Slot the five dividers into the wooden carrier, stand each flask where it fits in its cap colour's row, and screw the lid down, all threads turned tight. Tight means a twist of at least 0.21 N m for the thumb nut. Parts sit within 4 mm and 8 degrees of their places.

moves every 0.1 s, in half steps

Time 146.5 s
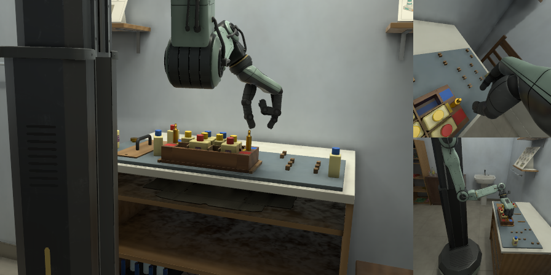C511 R544547532500600500599500514019t520530648i520583649m508553589r486549580e495505442

R621494478499470498500
R622500478501468498500
R621506478501468498500
R619508479501470498500
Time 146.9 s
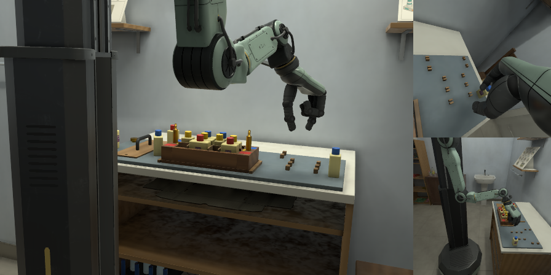C511 R571547528499600499593501538019t520530648i520583649m508553589r486549580e500505440

R613510481501472498500
R597514483501476498500
R575520486501482498500
R547526492501488498500
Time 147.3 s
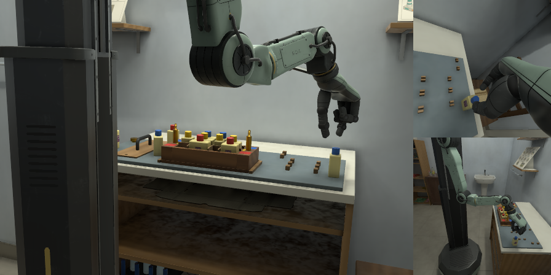C511 R590550524500600500585501553019t520530648i520583649m508553589r486549580e508504442

R524528496
hold
R500504500
hold
